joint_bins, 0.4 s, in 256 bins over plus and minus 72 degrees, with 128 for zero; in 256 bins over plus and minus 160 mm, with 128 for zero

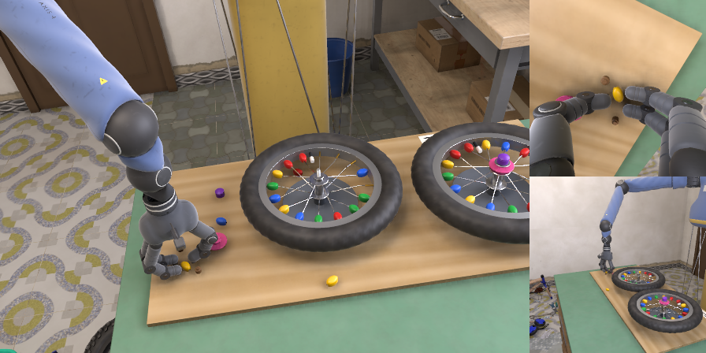R joints 85 48 -127 90 -49 -4 -148, 717 -430 19, 0 1 -100, 18 -98 -1, 18, tips 0 -21 158, 15 20 160, -15 19 160. Torso joints 874. Camera 1359 -313 789, -74 9 -67, 22 97 -11

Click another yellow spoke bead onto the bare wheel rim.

128 128 128 128 128 128 128 12 128 133 128 128 123 127 128 124 128 128
